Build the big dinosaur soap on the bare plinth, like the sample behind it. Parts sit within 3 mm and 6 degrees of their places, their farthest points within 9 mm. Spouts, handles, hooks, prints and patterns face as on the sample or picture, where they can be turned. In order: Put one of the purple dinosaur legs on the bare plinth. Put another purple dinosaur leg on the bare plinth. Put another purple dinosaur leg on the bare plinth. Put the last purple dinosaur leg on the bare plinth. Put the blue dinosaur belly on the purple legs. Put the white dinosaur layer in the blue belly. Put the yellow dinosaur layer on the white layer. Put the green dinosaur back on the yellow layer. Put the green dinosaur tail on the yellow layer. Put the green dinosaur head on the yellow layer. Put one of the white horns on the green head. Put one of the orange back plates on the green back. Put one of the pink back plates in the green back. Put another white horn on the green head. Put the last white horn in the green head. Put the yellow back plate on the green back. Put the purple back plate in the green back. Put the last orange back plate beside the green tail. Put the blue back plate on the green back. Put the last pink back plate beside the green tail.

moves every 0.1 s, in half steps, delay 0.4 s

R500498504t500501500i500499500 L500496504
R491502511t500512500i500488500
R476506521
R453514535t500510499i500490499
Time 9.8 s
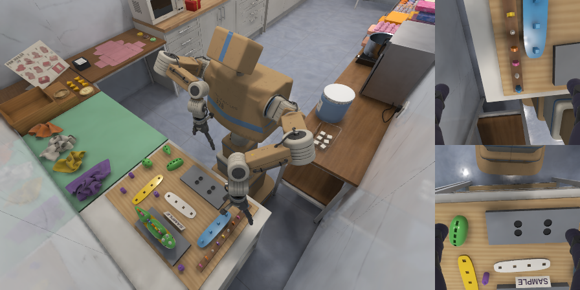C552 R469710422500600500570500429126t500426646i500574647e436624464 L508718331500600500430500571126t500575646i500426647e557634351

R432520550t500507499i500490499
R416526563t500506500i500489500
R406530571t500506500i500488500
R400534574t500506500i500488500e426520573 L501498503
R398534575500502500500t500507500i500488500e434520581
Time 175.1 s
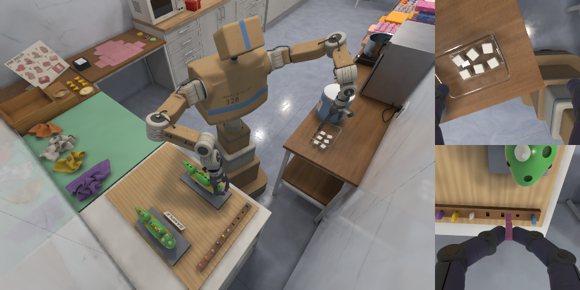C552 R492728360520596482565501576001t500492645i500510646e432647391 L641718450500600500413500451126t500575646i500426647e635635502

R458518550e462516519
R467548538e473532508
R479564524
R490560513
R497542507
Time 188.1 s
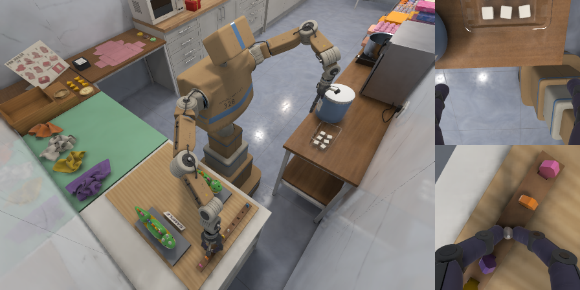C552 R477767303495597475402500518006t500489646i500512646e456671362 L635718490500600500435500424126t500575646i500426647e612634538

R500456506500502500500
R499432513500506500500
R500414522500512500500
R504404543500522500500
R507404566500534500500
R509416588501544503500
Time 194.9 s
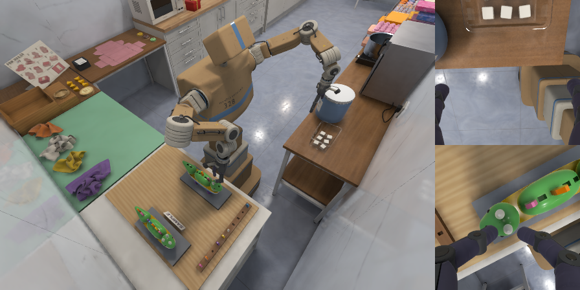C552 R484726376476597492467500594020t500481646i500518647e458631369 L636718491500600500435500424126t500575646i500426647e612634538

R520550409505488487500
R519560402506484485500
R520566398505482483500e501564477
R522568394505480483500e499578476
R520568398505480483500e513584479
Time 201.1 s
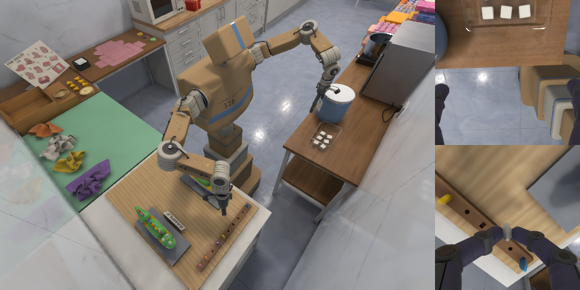C552 R492744347500600498502502600006t500488645i500511646e445656362 L635718490500600500435500424126t500575646i500426647e612634538

R487460557502528501500e494470508
R490472539502512501500
R494482526
hold
R498496506
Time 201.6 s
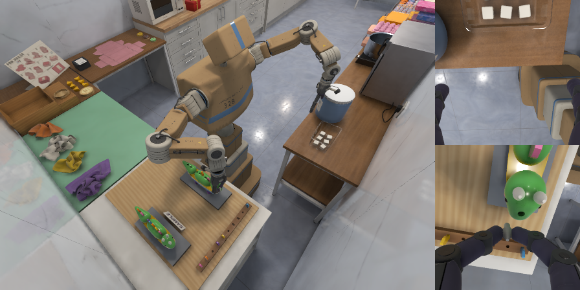C552 R488731366500600499555501584006t500488645i500511646e438647365 L635718491500600500435500424126t500575646i500426647e612634538

hold
hold
hold
R499500502503502499500
R499504502
R499508502503500499500
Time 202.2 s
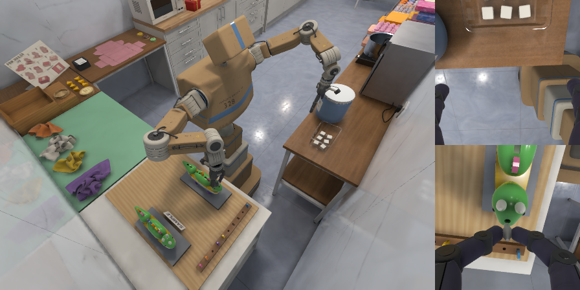C552 R487728370500600499557501582006t500488645i500511646e437645366 L635718490500600500435500424126t500575646i500426647e612634538

R499508502
R497508501
R497508501
R499508502
R499508502
R498508504
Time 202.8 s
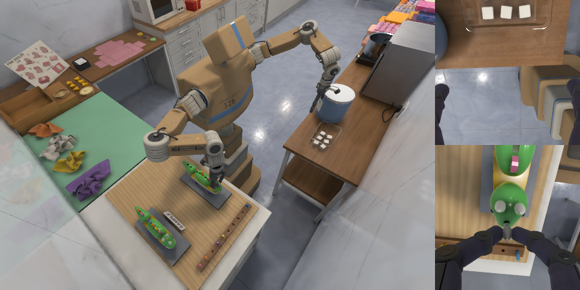C552 R487730370500600501558499582006t500488645i500511646e436646366 L635718490500600500435500424126t500575646i500426647e612634538

R498510504
R499510502
R497510501
hold
hold
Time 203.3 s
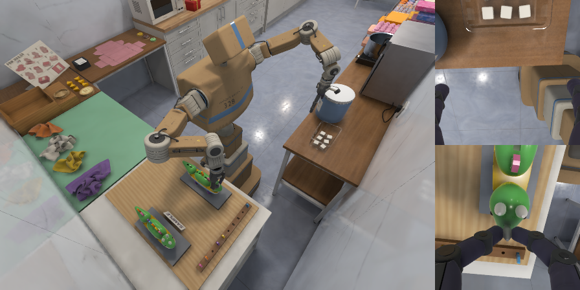C552 R487732370500600501558499582006t500488645i500511646e437647365 L635718491500600500435500424126t500575646i500426647e612634538

hold
R499498502t500506498i500491497
Rt500501500i500499500
Rt500498500i500502500
R499494502t500496500i500504500
R499480502
R499462502
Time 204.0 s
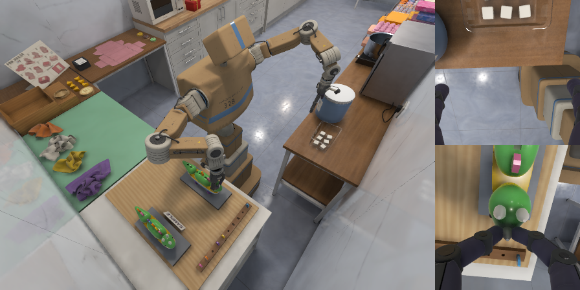C552 R487734370500600501558499582006t500488645i500511646e437648365 L635718491500600500435500424126t500575646i500426647e612634538

R499450502t500499500i500503500
R499452497t500499500e497472507
R499472482t500498500e501474507
R501496461500500500500e508488501
R504522439500502500500i500501500e516506493
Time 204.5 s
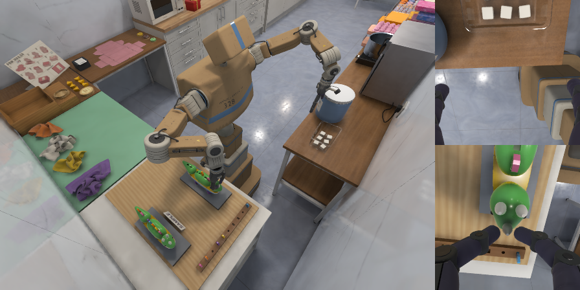C552 R487731370501600501558499582015t500484646i500515646e436647366 L635718490500600500435500424126t500575646i500426647e612634538

R504542422498504499500e524520488
R505558409498506499500
R505564405498506499500
R503566404496506500500e550536484
R504568400496506500500e559550483
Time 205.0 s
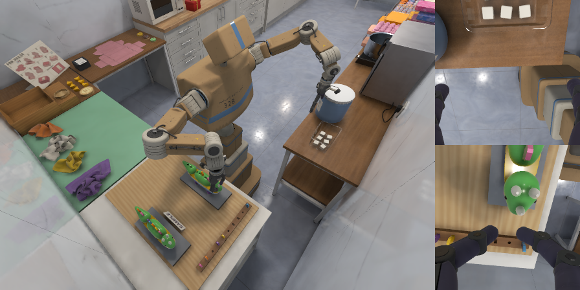C552 R488727362501600502558498581019t500482646i500518646e436643366 L635718491500600500435500424126t500575646i500426647e612634538

R505566405496506500500e566556486
R504562411496506498500e571556490
R504552428496504498500e571554497
R503540445
R503524467
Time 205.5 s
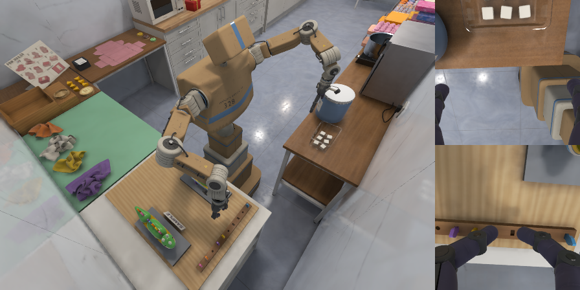C552 R489744337500600502562499578020t500481646i500518646e447652362 L635718490500600500435500424126t500575646i500426647e612634538

R501512481
R500504494
hold
hold
hold
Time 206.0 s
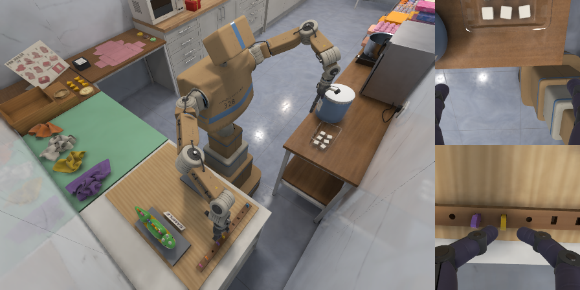C552 R490756319500600501564499576020t500481646i500518646e464664362 L635718490500600500435500424126t500575646i500426647e612634538

R498506504t500501500i500497499
R498516506499502502500t500505498i500491497
R498522506t500501499i500497499
R498520504t500505498i500492497
R498514504t500499501i500501501
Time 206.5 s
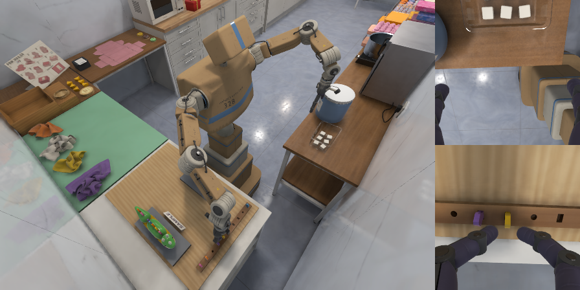C552 R491758317501600500564500576020t500481646i500518646e465665362 L635718490500600500435500424126t500575646i500426647e612634538

R498510504t500504499i500494498
Rt500498502i500505503
Rt500501500i500498500
R498496506t500498501i500505502
Rt500499501
